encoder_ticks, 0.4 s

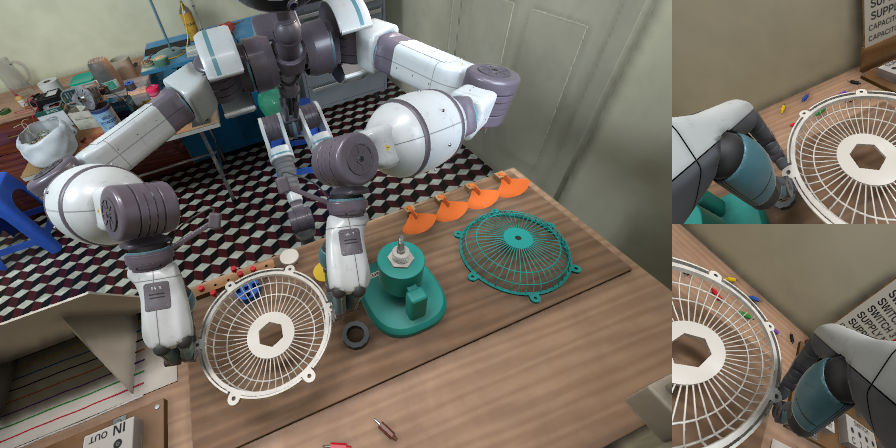R joints 110 61 -61 104 53 -86 38, 814 -405 923, -2 -21 -98, 100 -9 0, 0, tips 21 43 152, 25 67 154, 9 55 79. L joints 122 20 -77 93 57 -75 73, 839 -144 924, -2 -25 -97, -100 8 0, 2, tips 21 -44 153, 24 -76 155, 9 -56 79. Torso joints 271. Base. Camera 1143 -180 1454, -67 14 -73, 35 93 -13
3305,2744,1357,3230,2649,1072,2477,0,21,43,152,25,67,154,9,55,79,3436,2277,1169,3105,2692,1196,2882,2,21,-44,153,24,-76,155,9,-56,79,271,0,0,2048

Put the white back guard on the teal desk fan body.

3390,2694,1377,3212,2684,972,2465,0,23,51,149,26,59,151,9,55,79,3498,2298,1210,3102,2767,1149,2841,0,23,-55,150,26,-64,151,9,-55,79,271,0,0,2048
